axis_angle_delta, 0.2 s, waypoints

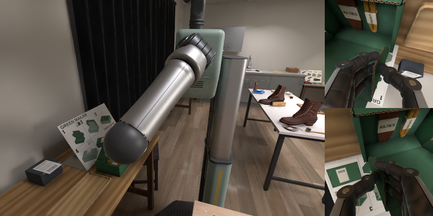R 429 -111 148, 73 15 -67, 5 96 27, 0, tips 0 -6 144, 23 1 144, 0 9 147, -23 8 146. L 474 94 150, 61 -41 -67, 32 91 -26, 0, tips 0 6 143, 23 -8 146, 0 -9 146, -23 -9 146. Base. Camera 115 808 688, 9 -93 -36, -99 -11 1

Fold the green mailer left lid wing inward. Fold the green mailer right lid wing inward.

right position: -1.4 -0.2 -2.3; rotation: -0.29 -0.91 0.30 13.1; thumb: 0.0 1.1 -0.5; index: 0.0 0.0 0.0; middle: 0.0 -1.1 -0.5; ring: 0.0 -0.9 -0.4
left position: -1.4 0.7 -2.6; rotation: -0.06 -0.94 -0.33 12.7; gripper: 0.1; thumb: 0.0 -1.0 -0.5; index: 0.0 0.7 -0.3; middle: 0.0 0.8 -0.4; ring: 0.0 0.9 -0.4
base: 0.0 0.0 0.0
